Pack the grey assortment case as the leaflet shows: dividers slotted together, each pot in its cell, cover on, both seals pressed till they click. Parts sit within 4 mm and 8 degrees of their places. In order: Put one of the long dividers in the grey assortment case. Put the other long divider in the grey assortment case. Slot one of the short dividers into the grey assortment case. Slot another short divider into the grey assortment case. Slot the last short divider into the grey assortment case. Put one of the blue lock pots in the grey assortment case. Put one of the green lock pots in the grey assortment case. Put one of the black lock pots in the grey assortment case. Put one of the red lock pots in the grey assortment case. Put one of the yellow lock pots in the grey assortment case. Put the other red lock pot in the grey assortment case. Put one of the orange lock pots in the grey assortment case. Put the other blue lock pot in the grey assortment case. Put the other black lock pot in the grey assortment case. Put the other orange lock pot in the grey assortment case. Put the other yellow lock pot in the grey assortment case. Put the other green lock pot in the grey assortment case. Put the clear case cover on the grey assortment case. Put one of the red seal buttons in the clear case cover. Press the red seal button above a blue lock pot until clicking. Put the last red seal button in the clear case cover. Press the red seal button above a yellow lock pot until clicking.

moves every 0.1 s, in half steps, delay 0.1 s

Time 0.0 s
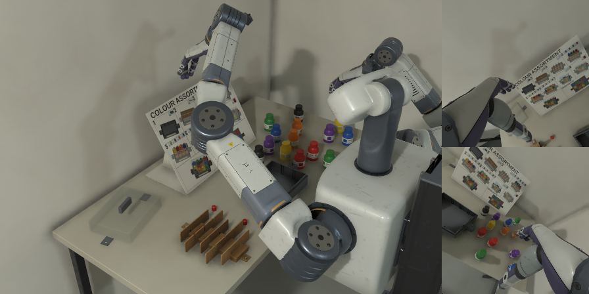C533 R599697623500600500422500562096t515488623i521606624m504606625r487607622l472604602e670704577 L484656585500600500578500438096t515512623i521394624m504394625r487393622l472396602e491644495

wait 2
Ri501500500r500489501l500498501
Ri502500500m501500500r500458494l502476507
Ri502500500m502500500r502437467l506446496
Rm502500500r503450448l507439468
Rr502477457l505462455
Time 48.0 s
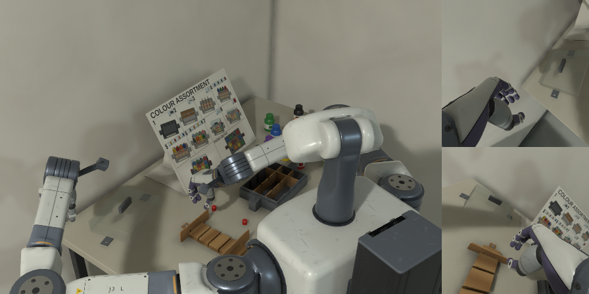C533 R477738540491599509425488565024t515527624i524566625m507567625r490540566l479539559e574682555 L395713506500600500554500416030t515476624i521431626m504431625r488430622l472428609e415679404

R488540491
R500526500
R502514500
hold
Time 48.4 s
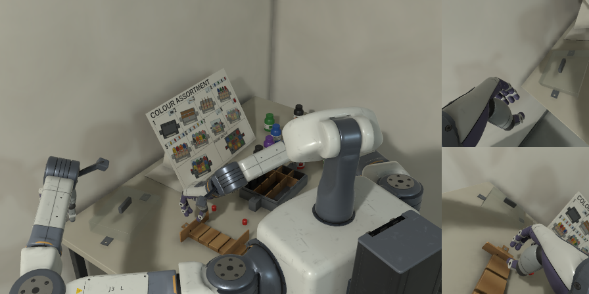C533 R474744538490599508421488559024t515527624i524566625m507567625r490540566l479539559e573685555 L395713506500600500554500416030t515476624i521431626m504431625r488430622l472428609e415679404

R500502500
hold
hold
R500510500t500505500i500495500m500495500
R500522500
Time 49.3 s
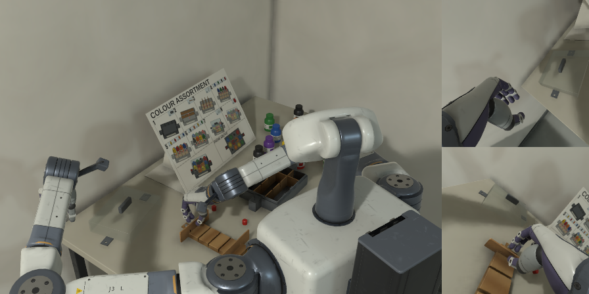C533 R474749538490599507421488560013t515532624i524560626m507561625r490540566l479539559e573689554 L395713506500600500554500416030t515476624i521431626m504431625r488430622l472428609e415679404

Rt500504500i500494500m500495500
Rt500504500i500494500m500495500
Rt500504500i500495500m500495500
Rt500501500i500498500m500498500
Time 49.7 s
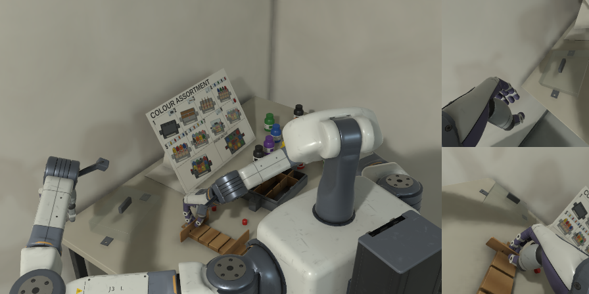C533 R474750537490599507421488560002t515537624i524554626m507554626r490540566l479539559e573690554 L395713506500600500554500416030t515476624i521431626m504431625r488430622l472428609e415679404

Rt501516494i497491496m499493496r500500499l500500499
Rt504531484i495484492m498486491r500500497l500500497
Rt506541475i494479488m498481487
Rr500500497
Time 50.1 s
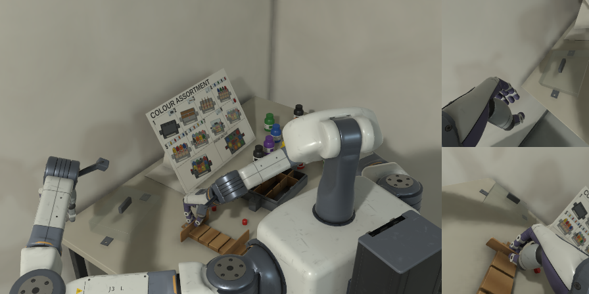C533 R474750537490599507421488560000t515540624i522552626m507552625r490540565l479539558e573690554 L395713506500600500554500416030t515476624i521431626m504431625r488430622l472428609e415679404

Ri497477488m497481488r500500497l501501498
Rt506538477l502499498
hold
hold
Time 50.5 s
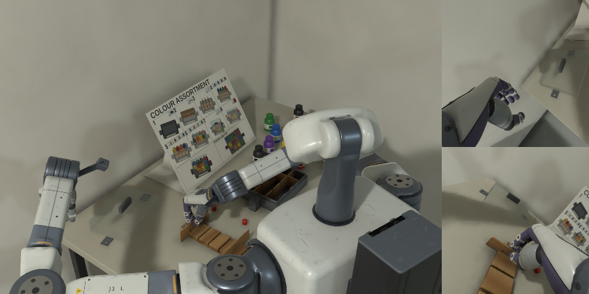C533 R474750537490599507421488560000t516540623i524552625m507552625r490540561l480539555e573690554 L395713506500600500554500416030t515476624i521431626m504431625r488430622l472428609e415679404

hold
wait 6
R500488500
R500476500e500480502
R500458502e505470505
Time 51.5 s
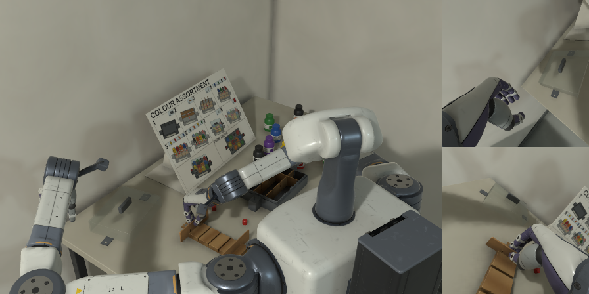C533 R474749537490599507421488560000t516540623i524552625m507552625r490540561l480539555e573688554 L395713506500600500554500416030t515476624i521431626m504431625r488430622l472428609e415679404

R502448502e503468503
R512434509500508500500e511464505
R528430521500520502500e521458507
R554452541500538500500e533470509
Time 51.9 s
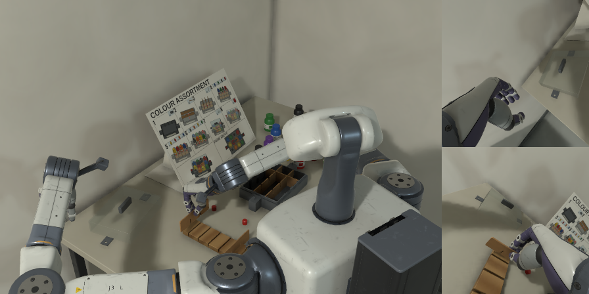C533 R476737539490599508424487564000t516540623i524551625m507552625r490540561l480539555e575681555 L395713506500600500554500416030t515476624i521431626m504431625r488430622l472428609e415679404

R574478556500552500500e539486509
R588496565500562500500e543498508
R591500568500566500500e541500507
R591502568500566500500
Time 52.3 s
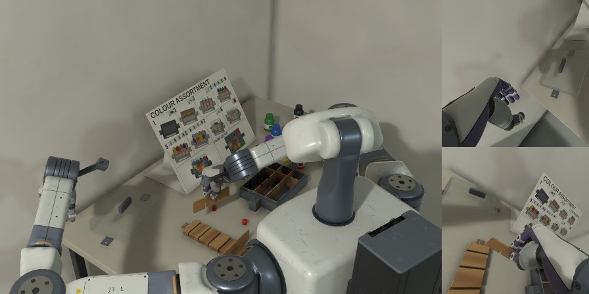C533 R489734549492599511448487584000t516540623i524551625m507552625r490540561l480539555e581680557 L395713506500600500554500416030t515476624i521431626m504431625r488430622l472428609e415679404

R591502570500566498500
R591502570500564498500
R591500570500564498500e536502502
R591500570500566500500e536498502
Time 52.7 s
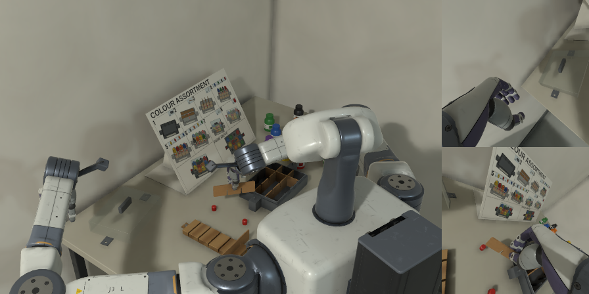C533 R506734562498599512487487598000t516540623i524551625m507552625r490540561l480539555e589681557 L395713506500600500554500416030t515476624i521431626m504431625r488430622l472428609e415679404

R591500570500566500500
R589500569500566498500
R587500567500564498500e529484500
R584502564500560498500e523460499 Le498490498
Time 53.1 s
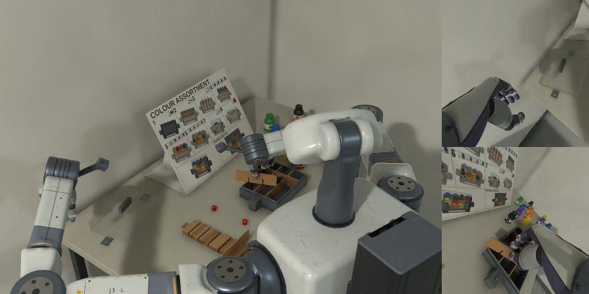C533 R524734575503599512529487595000t516540623i524551625m507552625r490540561l480539555e596682558 L395713506500600500554500416030t515476624i521431626m504431625r488430622l472428609e415680404

R579500559500554500500e523450497
R556508541500538500500e509470498
R530512523500522500500e502482498
R510512510
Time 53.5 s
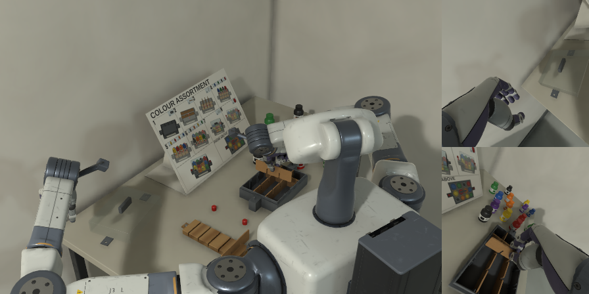C533 R537735585507599510558488580000t516540623i524551625m507552625r490540561l480539555e600674557 L395712506500600500554500416030t515476624i521431626m504431625r488430622l472428609e415680404

R503512503
R500506500
R500504500
hold
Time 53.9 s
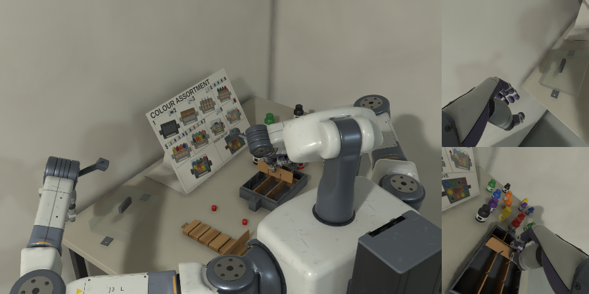C533 R538737586507599510559488580000t516540623i524551625m507552625r490540561l480539555e600674557 L395713506500600500554500416030t515476624i521431626m504431625r488430622l472428609e415680404

hold
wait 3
R500502500498502498500
R498504500497502493500e484492500
R496506501498502489500
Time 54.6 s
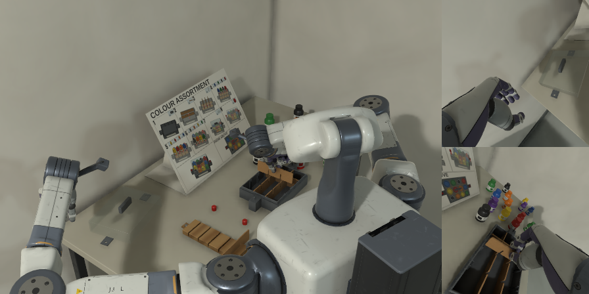C533 R538737586508599510559487579000t516540623i524551625m507552625r490540561l480539555e600674557 L395713506500600500554500416030t515476624i521431626m504431625r488430622l472428609e415680404

R494506501497502487500e471484500
R496508501496502489500
R498508502e478486499
R502510500e486486499
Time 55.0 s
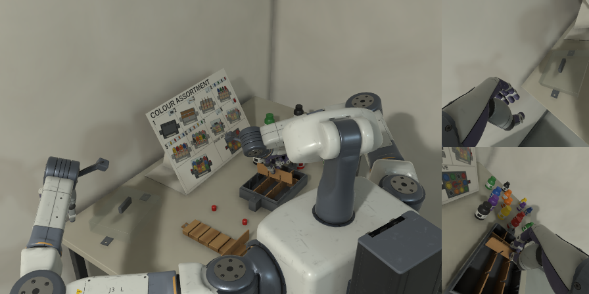C533 R537739586515599508559485579000t516540623i524551625m507552625r490540561l480539555e595672557 L395713506500600500554500416030t515476624i521431626m504431625r488430622l472428609e415680404

R502510500e494484499
R500510500e496492499
R495508503e492500500
R495508503503500503500e500500500
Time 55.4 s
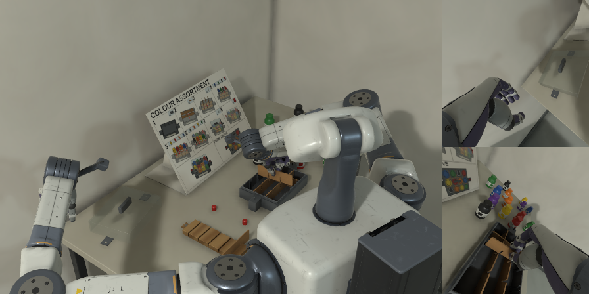C533 R537741586516598508559485579000t516540623i524551625m507552625r490540561l480539555e593670557 L395713506500600500554500416030t515476624i521431626m504431625r488430622l472428609e415680404

R500508500505500507500
R503512497506500510500
R505512497506500510500
R502514498506500508500
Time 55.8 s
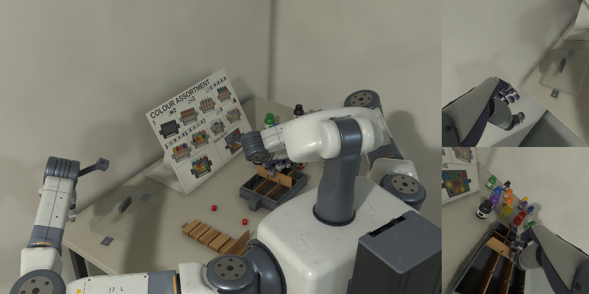C533 R537742586511599511560485578000t516540623i524551625m507552625r490540561l480539555e595671557 L395713506500600500554500416030t515476624i521431626m504431625r488430622l472428609e415680404

R502514498
R500514498
R500514500
R500514500
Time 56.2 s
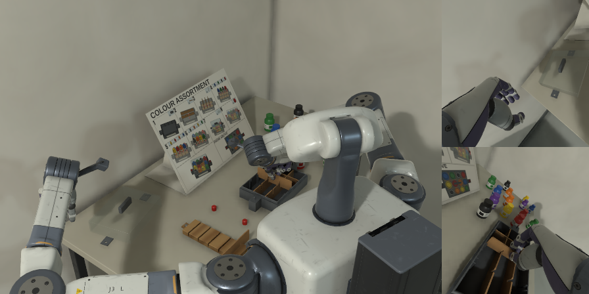C533 R538745586509599513560484578000t516540623i524552625m507552625r490540561l480539555e595672557 L395713506500600500554500416030t515476624i521431626m504431625r488430622l472428609e415680404

R500514500
R500512498
R500512498
R500514500
